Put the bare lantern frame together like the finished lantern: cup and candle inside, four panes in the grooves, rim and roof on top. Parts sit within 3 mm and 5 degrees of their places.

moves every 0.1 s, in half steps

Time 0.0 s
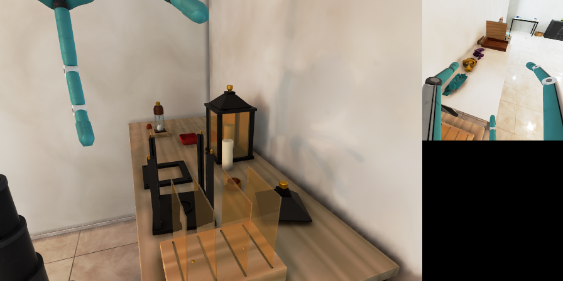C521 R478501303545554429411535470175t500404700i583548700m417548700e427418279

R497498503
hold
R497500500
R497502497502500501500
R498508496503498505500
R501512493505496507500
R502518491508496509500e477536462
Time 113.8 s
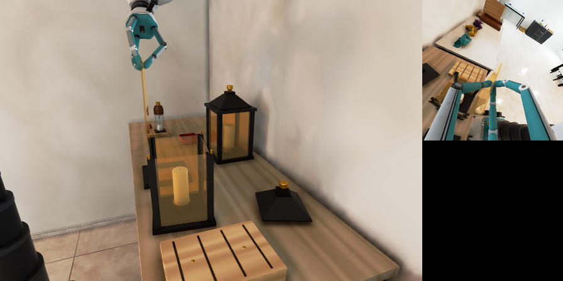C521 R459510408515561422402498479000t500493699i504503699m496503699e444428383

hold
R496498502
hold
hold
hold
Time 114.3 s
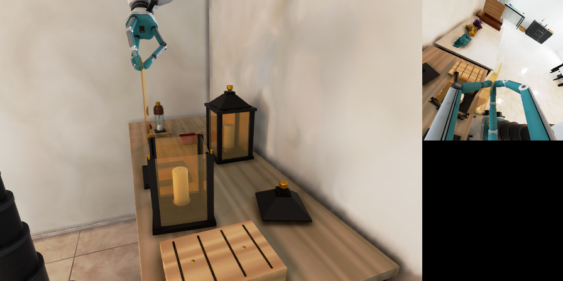C521 R459510408515561422402498479000t500493699i504503699m496503699e444428383

R496498502
R497500500
R497502500498500499500
R499504502
R497504503498498499500
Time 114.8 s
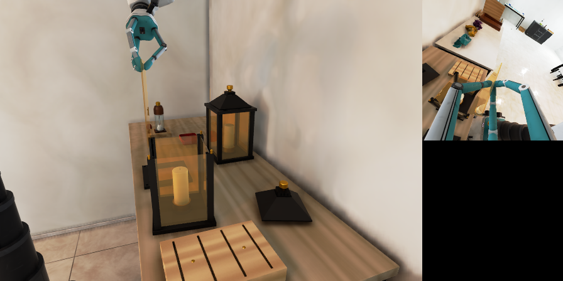C521 R459511408515561422402498479000t500493699i504503699m496503699e444429384

R497504503498498499500
R497504503
hold
hold
R497498500
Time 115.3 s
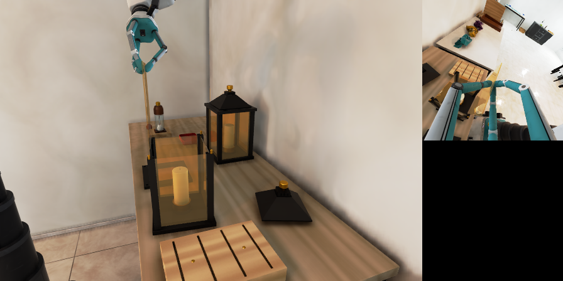C521 R459512409516560422402498478000t500493699i504503699m496503699e444429385

hold
hold
R496498502498500499500
R496500502
R496502502
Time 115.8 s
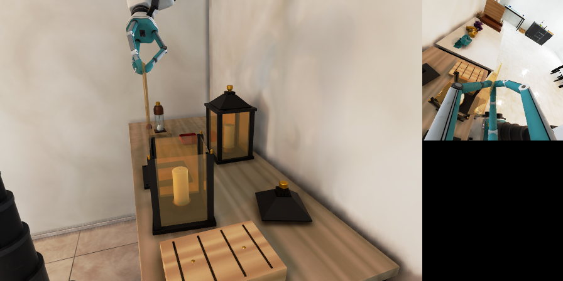C521 R459512409517560422402499478000t500493699i504503699m496503699e444430385

R496504502
R496506502
R496508502
R496508502
R497508503501500498500
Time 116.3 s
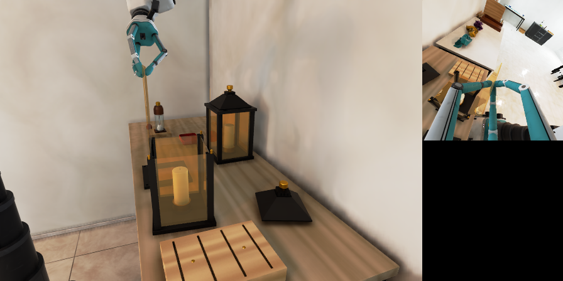C521 R459514409517560422402499478000t500493699i504503699m496503699e444431385

R497508503
R496506502503500500500
R496506499504500501500
R497504495507500501500
R498504493507500501500
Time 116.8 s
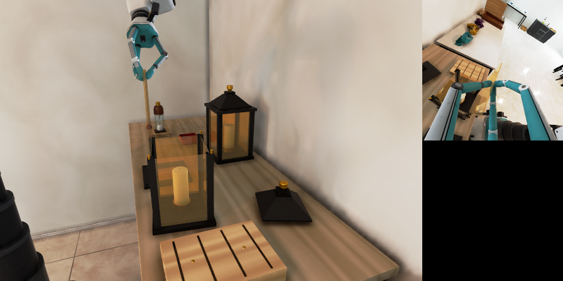C521 R460516408517562424402499478000t500493699i504503699m496503699e445431384

R498502490507500501500
R499502489507500501500
R499504489
R499504489504500501500
R499504492504500501500
